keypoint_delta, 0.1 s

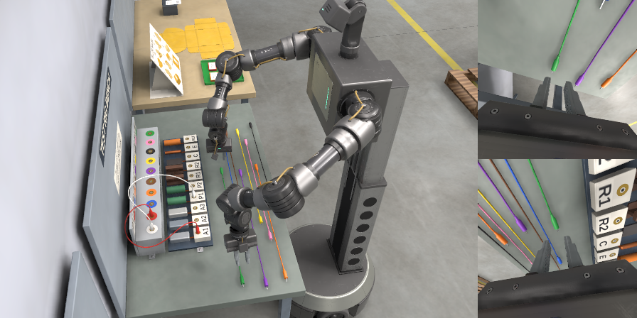R -109 1387 1504, -1 97 25, -100 0 -6, 26. L -10 1390 948, 7 97 -24, 97 0 26, 26. Base. Camera 1494, -1 68 73, 100 2 0

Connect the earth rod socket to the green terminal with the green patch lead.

R509535495489491532490491523 L495532502501491465499491472 B500500500
